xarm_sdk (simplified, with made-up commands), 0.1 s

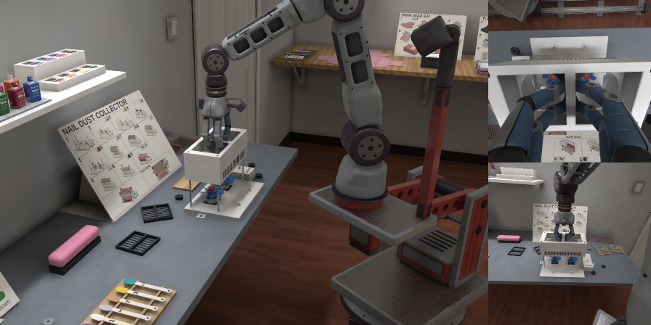R 693 -240 961, 0 0 -100, 83 56 0, 8, tips 18 -10 146, 18 13 146, -18 13 146, -18 -11 146. Base. Camera 1489 954 1530, -55 -73 -40, -80 60 0
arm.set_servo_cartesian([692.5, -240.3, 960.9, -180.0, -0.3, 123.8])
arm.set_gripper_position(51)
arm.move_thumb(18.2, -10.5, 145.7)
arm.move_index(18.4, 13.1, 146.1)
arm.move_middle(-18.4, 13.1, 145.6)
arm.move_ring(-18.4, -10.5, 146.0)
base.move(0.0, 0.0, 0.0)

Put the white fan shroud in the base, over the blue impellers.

arm.set_servo_cartesian([692.6, -240.3, 957.9, -180.0, -0.3, 123.8])
arm.set_gripper_position(0)
arm.move_thumb(18.2, 15.9, 129.9)
arm.move_index(18.4, -25.9, 121.1)
arm.move_middle(-18.4, -24.7, 121.3)
arm.move_ring(-18.4, 27.0, 119.9)
